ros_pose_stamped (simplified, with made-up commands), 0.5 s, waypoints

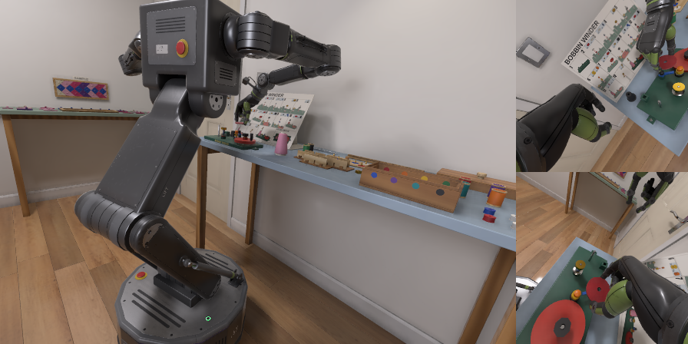R 386 35 906, -15 5 -99, 31 95 0, 32, tips 15 14 124, 15 77 125, 6 44 67, -10 41 60, -22 41 53. L 444 262 1015, 1 0 -100, -77 64 0, 13, tips 15 -27 124, 15 -67 125, 6 -44 74, -10 -41 66, -21 -40 60. Base. Camera -595 -603 1005, 85 45 -28, 49 -87 9
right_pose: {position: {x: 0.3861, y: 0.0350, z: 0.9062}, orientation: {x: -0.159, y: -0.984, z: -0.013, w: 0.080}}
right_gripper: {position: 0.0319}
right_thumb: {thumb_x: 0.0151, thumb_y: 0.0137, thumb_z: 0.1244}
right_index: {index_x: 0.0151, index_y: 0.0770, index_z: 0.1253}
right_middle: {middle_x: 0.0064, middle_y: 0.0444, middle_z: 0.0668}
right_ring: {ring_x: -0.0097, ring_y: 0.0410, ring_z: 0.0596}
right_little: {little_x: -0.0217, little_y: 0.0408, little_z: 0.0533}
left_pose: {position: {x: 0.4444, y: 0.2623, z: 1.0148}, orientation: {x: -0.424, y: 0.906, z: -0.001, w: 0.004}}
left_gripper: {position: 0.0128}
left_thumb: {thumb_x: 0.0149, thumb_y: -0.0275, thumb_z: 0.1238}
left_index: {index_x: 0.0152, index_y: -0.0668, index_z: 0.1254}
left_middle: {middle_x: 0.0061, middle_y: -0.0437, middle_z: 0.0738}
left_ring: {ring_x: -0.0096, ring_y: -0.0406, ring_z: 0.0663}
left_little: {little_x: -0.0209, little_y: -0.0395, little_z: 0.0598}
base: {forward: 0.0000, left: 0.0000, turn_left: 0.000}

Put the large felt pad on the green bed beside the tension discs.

right_pose: {position: {x: 0.3780, y: 0.1615, z: 0.8912}, orientation: {x: -0.042, y: -0.996, z: -0.003, w: 0.078}}
right_gripper: {position: 0.0168}
right_thumb: {thumb_x: 0.0152, thumb_y: 0.0195, thumb_z: 0.1242}
right_index: {index_x: 0.0151, index_y: 0.0718, index_z: 0.1254}
right_middle: {middle_x: 0.0065, middle_y: 0.0439, middle_z: 0.0672}
right_ring: {ring_x: -0.0097, ring_y: 0.0411, ring_z: 0.0596}
right_little: {little_x: -0.0213, little_y: 0.0406, little_z: 0.0538}
left_pose: {position: {x: 0.4441, y: 0.2624, z: 1.0144}, orientation: {x: -0.424, y: 0.906, z: -0.001, w: 0.004}}
left_gripper: {position: 0.0125}
left_index: {index_x: 0.0153, index_y: -0.0667, index_z: 0.1254}
left_middle: {middle_x: 0.0060, middle_y: -0.0439, middle_z: 0.0739}
left_ring: {ring_x: -0.0096, ring_y: -0.0407, ring_z: 0.0659}
left_little: {little_x: -0.0213, little_y: -0.0393, little_z: 0.0592}
base: {forward: -0.0001, left: -0.0001, turn_left: 0.000}
